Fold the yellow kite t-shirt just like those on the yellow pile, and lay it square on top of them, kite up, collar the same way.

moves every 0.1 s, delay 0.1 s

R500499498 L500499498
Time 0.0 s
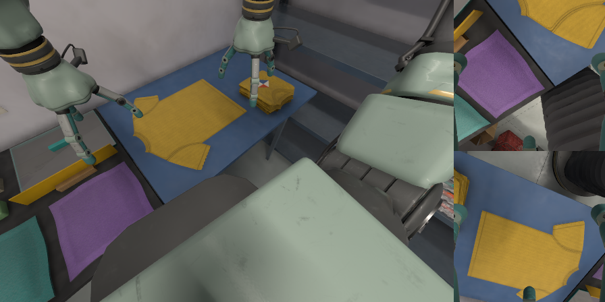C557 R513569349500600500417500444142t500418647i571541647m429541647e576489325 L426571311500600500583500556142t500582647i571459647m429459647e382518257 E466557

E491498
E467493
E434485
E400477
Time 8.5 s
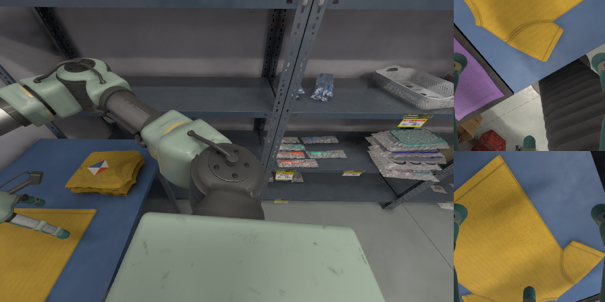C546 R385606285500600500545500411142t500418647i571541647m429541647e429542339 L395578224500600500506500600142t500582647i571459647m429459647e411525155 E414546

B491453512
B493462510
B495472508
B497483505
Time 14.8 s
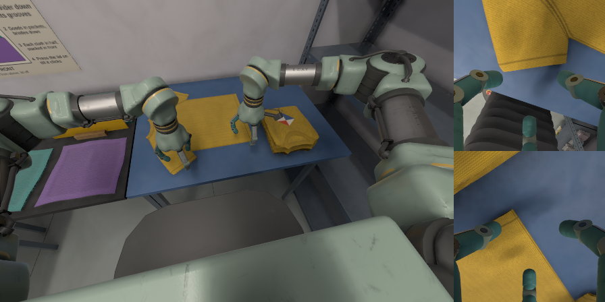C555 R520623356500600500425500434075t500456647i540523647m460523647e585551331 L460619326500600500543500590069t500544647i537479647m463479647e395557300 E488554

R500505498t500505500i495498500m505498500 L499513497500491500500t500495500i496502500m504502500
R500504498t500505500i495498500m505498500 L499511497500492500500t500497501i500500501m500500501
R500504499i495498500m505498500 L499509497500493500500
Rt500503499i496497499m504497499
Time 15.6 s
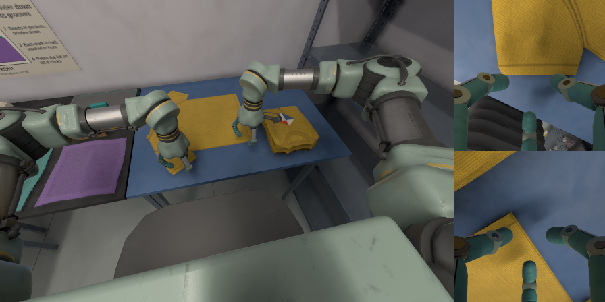C555 R520626356500600500425500434045t500470645i526515645m474515645e584553331 L459626325500600500528500596053t500535647i530483646m470483646e394562299 E488554

Rt500497501
hold
Ri501500500m499500500
L500498498
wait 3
R500501499 L499501499
R500504499 L499504500
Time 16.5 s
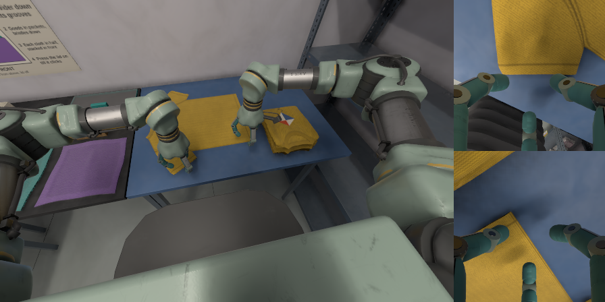C555 R520626356500600500425500434053t500465647i530517647m470517647e584553331 L459626325500600500528500596053t500535647i530483646m470483646e394562299 E488554

R500508499 L499507500
R500510499501499500500 L500510500
R500511499 L500511500
R500511498 L500512500
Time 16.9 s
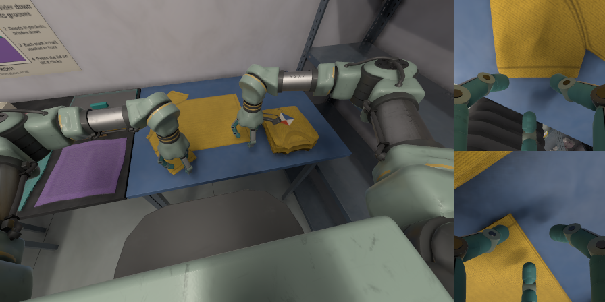C555 R520628356500600500425500434053t500465647i530517647m470517647e584554331 L459628325500600500528500596053t500535647i530483646m470483646e394564299 E488554

R500510498 L500510501501500500500
R499508499500500499500 L500508501
R499505499 L500505500
hold
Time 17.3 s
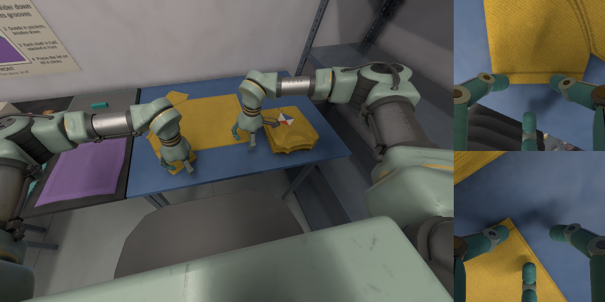C555 R520632356500600500426500433053t500465647i530517647m470517647e584557331 L459632326500600500528500596053t500535647i530483646m470483646e395566299 E488554

hold
hold
hold
R500499499 L500500499
R500501499 L500501499
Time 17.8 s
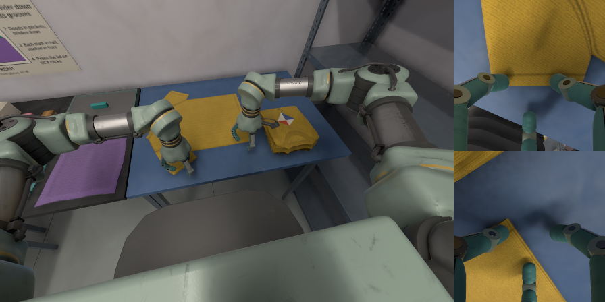C555 R520633356501600500426501433053t500465647i530517647m470517647e583557331 L459633326500600500528500596053t500535647i530483646m470483646e395567299 E488554

R500502499 L500502499
R500503499 L500502499
R500503499 L500503499
R500503499 L500503499
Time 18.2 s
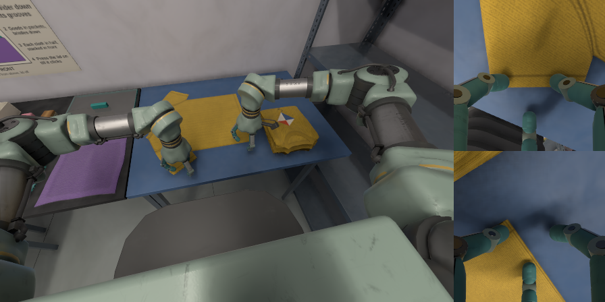C555 R520634356501600500426501433053t500465647i530517647m470517647e583558331 L459634326500600500528500596053t500535647i530483646m470483646e395567299 E488554

R500503499 L500503499
R500503499 L500503499
R500503499 L499503499
R500503499 L499503499
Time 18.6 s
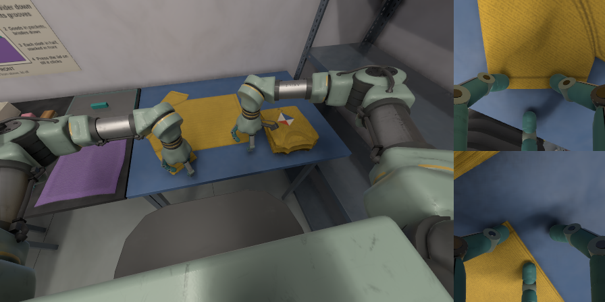C555 R520635356500600500426501433053t500465647i530517647m470517646e583558331 L459635326500600500528500596053t500535647i530483646m470483646e395568299 E488554

L499504499
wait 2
Ri499500500 Lt500499500i499501501m501501500
Rt500505499i493496498m506496499 L499502499t500495499i495503499m506503499
R499502499t500511497i485492495m513492496 L499502500t500489496i487508496m514508495
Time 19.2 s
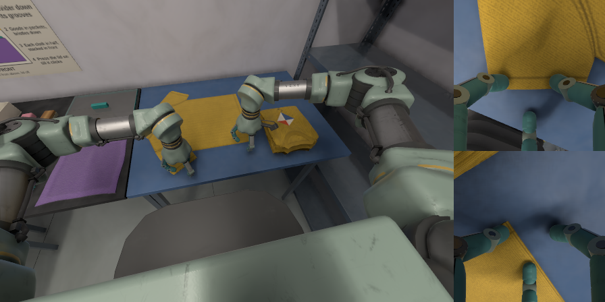C554 R523632357500600501426501433053t500466647i530517647m471517646e586556332 L462632327500600501528499596053t500534647i530483646m470483646e398565299 E488554

R498502499t500519493i477486489m523486490 Lt500481493i477513490m523513489
R497502499t500523490i474485485m527484485 L500501500t500477491i473516486m527515485
R497500499t500515495i483490492m518490491 L500500500t500484494i482510491m517510491
R497499499t500504500i496498501m504498500 L500500500t500494500i495503500m504503501
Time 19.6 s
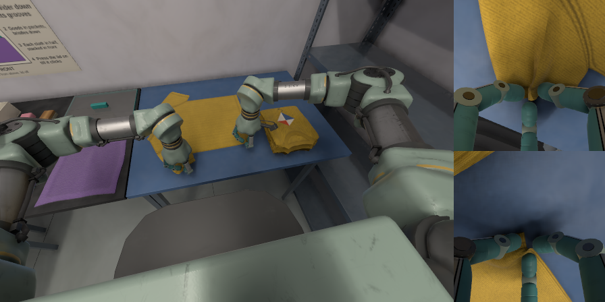C555 R519636357501600500426501433006t500485640i507504637m492504637e582559331 L459636326500600500528500596006t500515640i508495637m493496637e395568299 E488554

R497500499t500499503i503502505m498501504 L499501501t500500503i501499504m499499505
R497502499t500498503i503503505m498502504 L499502501t500501502i503498504m497498505
R497502500t500497503i505504504m496503504 L499502501t500503502i505497504m494496504
R497502500t500496503i508505505m493505505 L499502501t500505503i508496504m492495504
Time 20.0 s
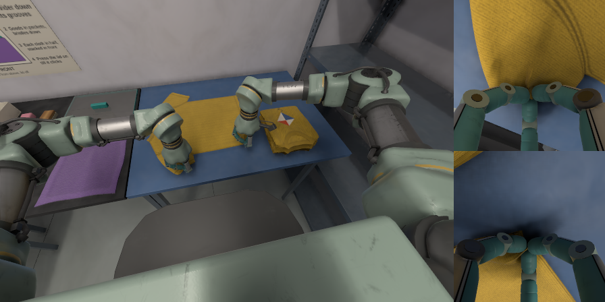C554 R522634357501600500426501433004t500487641i507504641m492504641e585556332 L462633327500600501528500596003t500512641i507495640m493496641e398566299 E488554

R497502500t500492504i510506505m490506505 Lt500509504i511494505m490494505
R497503501t500493504i507504504m491505505 Lt500509505i509495505m493496504
R497503500t500493503i507504503m491505504 L499503501t500510505i508495505
R497504500t500495503i504503502m494503503 L499504501t500505504i504498504m498499502
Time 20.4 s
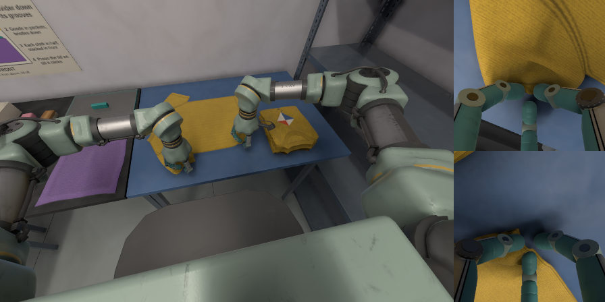C554 R521633358500600501426501433015t500485644i514507645m487507644e584556333 L462633328500600501528499596015t500515643i513492643m486492644e398566300 E488554

R497504500t500501501i497499499m501500500 L498504502t500499500i497502499m506503498
R497503500t500508498i489495495m509495496 L498503502t500490496i487509493m516510491
R497503500t500516493i479489488m519489489 Lt500482490i477514484m525515482
R497502499t500520489i474485481m525486482 L499501500t500483490i479513484m522513483
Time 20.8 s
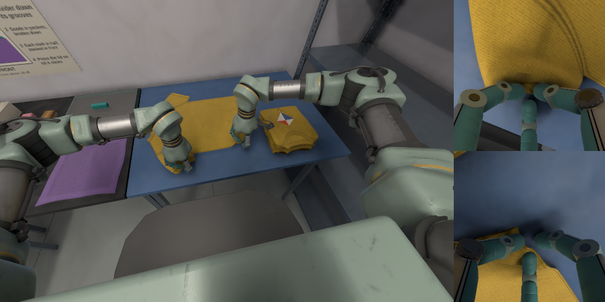C554 R520633359501600501426501433011t500487644i512507644m488507643e582556333 L462633329500600501528499596006t500512643i509494642m491495643e398565300 E488554

R498500499m521487484 L499500499t500485491i480512485
R498501499t500516491i480489485m521487484 L499501500m519511486
R497501499t500516490i480489484
Ri480488484m522487483 L499501501t500484491m519511485
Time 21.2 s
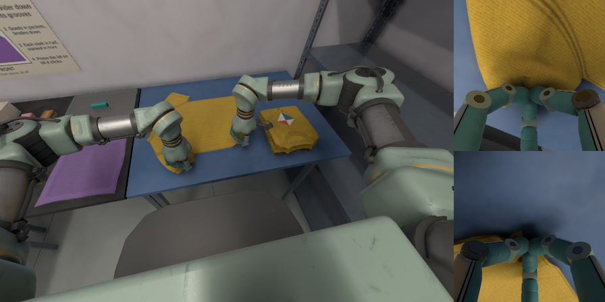C554 R519633358501600501426501433000t500492642i505503641m493505642e582556333 L462633329500600501528500596000t500509641i506496641m495497640e399565299 E488554

R497502500t500517490 L499502501i480512484
hold
Rm522486483 Lm520512484
R499503499i479488483 Li479513483
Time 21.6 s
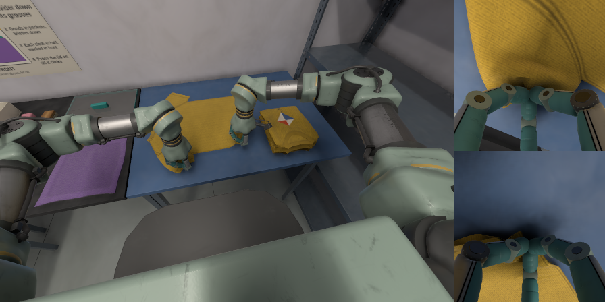C554 R518633359501600501426501433000t500492642i505503641m493505642e581557333 L462633330500600501528499596000t500508642i506495641m495497641e399565300 E488554

hold
Lt500484490
R500502499
hold
hold
Rm523486482
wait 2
R500501498t500518489 L499500499
R501499498 L499498499
R501496498 L499496498
R501493498 L500493498
R502490497500500501500 L500490497
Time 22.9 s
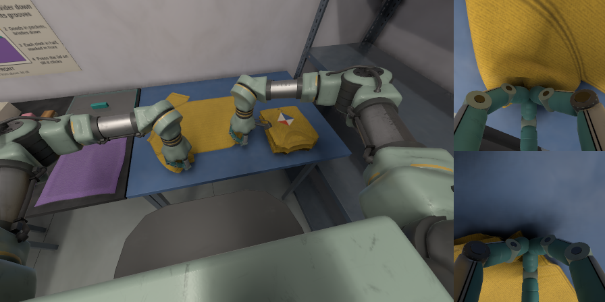C554 R518633359501600501426501433000t500492643i505503642m493505642e581556333 L462633330500600500528500596000t500509642i506495642m495497641e399565299 E488554

R502488497 L500488497
R502488497m523485481 L500488497
R501489498 L500489497499500499500
R501491498 L500491498
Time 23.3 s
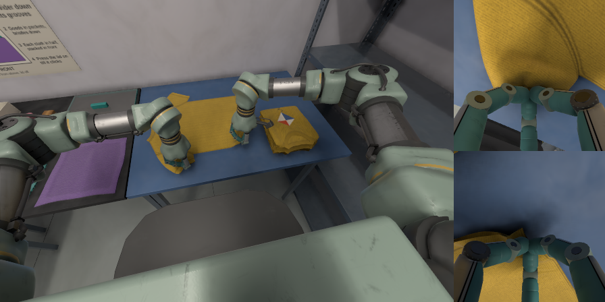C555 R516633357500600500426500433000t500492643i505503642m493505642e579558332 L458633329500600500528500596000t500509642i506496642m495497641e395566299 E488554

R501492499 L500492498
L501494499500500500500
hold
hold
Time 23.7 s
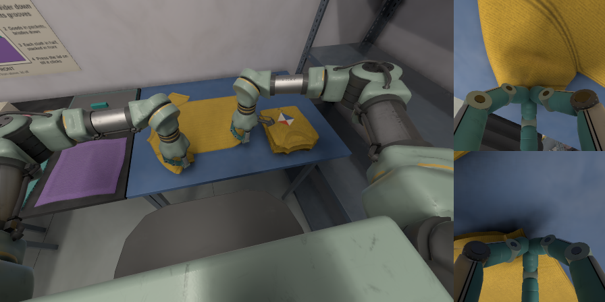C555 R516631357500600500426500433000t500492643i505503642m493505642e580556332 L458631328501600499528500596000t500509642i506496642m495497641e395565299 E488554

hold
hold
R500498496 L500499496
R501499493 L500499493
R502499490 L501500489
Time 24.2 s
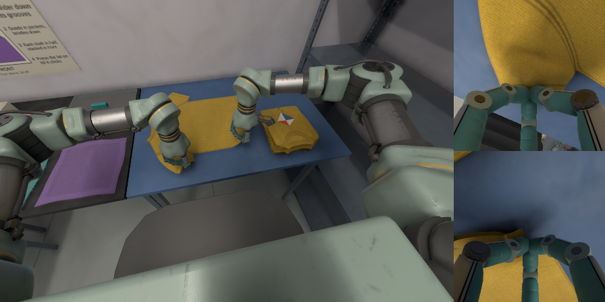C555 R516631357500600500426500433000t500492643i505503642m493505642e580556332 L459630328500600500528500596000t500509642i506496642m495497641e395565299 E488554

R503499487 L501500487
R504499486 L502500485
R504499484 L502500484
R505500483 L502500483
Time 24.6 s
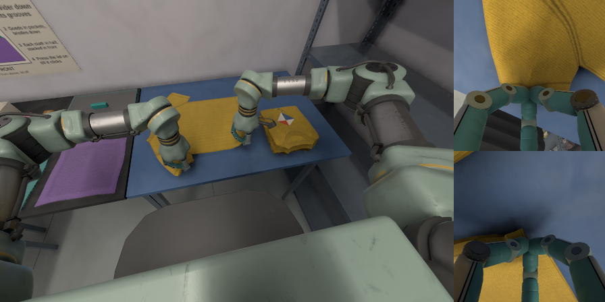C555 R517631354500600500426500433000t500492643i505503642m493505642e582556331 L459630325500600500528500596000t500509642i506496642m495497641e394565299 E488554

R505500481499500500500 L502500481
R505500481 L502500480
R505499481 L503500479
R505499480 L503500479
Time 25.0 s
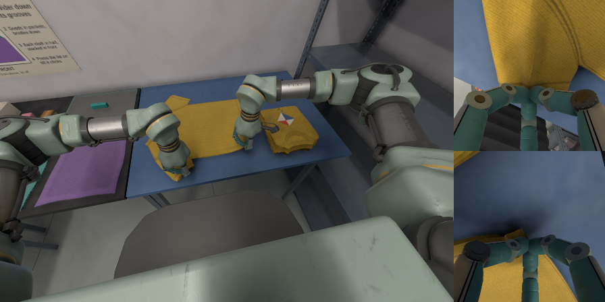C555 R518631349500600500426500433000t500492643i505503642m493505642e585557330 L460631319500600500528500596000t500509642i506496642m495497641e393566298 E488554

R505499480 L503500480
R505500480 L502500480
R505500481 L502500480
R505500481 L502500480
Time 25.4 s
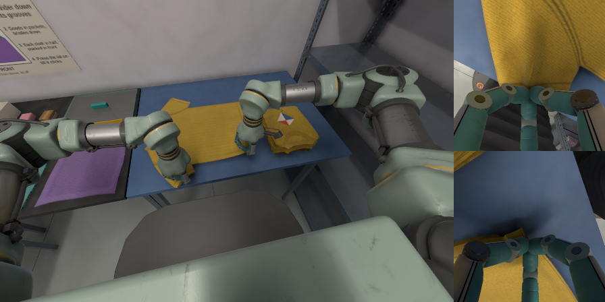C555 R520631343500600500426499433000t500492643i505503642m493505642e587557329 L461631313500600500528500596000t500509642i506496642m495497641e392567297 E488554

R504499482 L503500482
R504499484 L503500483
R504499485 L502500485
R503499487 L502500487
